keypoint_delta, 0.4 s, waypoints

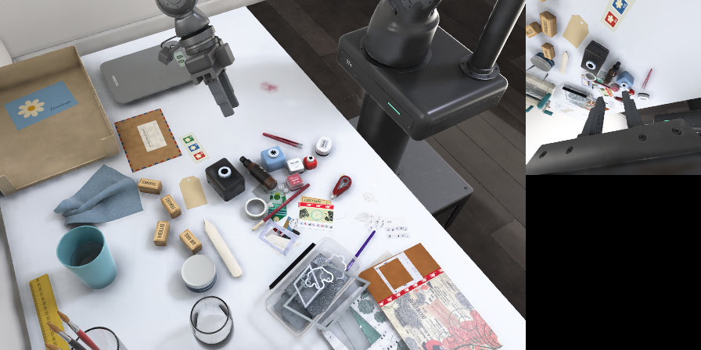R -67 628 637, 38 83 -40, 17 37 92, 32. Camera 772, 0 80 60, 100 0 0

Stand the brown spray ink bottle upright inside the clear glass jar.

R510538484477513505527483488
